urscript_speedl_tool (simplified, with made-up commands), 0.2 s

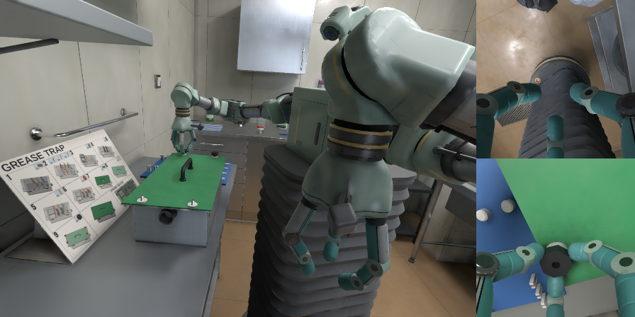R -221 315 1008, 0 100 1, -80 1 -60, 28, tips 0 -22 146, 20 11 146, -19 11 146. L 129 217 246, 0 100 0, -100 0 -6, 34, tips 0 25 147, 21 -13 146, -22 -13 147. Base. Camera 492, 2 32 95, 100 -7 0

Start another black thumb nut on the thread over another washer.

right: speedl(in_tool([-0.020, -0.007, -0.072, 0.00, 0.02, -0.31]), a=5)
right: rq_move(193)
right: set_thumb([0.000, -0.019, 0.002])
right: set_index([0.014, 0.011, 0.002])
right: set_middle([-0.015, 0.009, 0.002])
left: speedl(in_tool([-0.002, 0.002, 0.000, 0.00, 0.00, 0.00]), a=5)
left: rq_move(194)
left: set_thumb([0.000, 0.000, 0.000])
left: set_index([0.000, 0.000, 0.000])
left: set_middle([0.000, 0.000, 0.000])
set_base([0.000, 0.000, 0.00])
